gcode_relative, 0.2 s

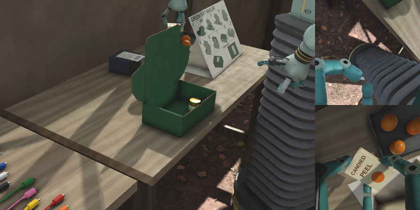R 364 -632 942, 2 -14 -99, -93 36 -7, 63, tips 0 -42 146, 33 18 146, -33 19 146. L 385 159 952, 7 -40 -91, 16 -90 41, 84, tips 0 112 126, 16 -9 108, -16 -10 108. Base. Camera 1333 1067 1539, -41 -78 -48, -89 44 5

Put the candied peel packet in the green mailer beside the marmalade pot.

T1 G91 G1 X35.6 Y32.0 Z6.4 A-0.1 B0.1 C6.6 S47.7
T2 G91 G1 X0.0 Y0.0 Z0.0 A0.0 B0.0 C0.0 S84.1
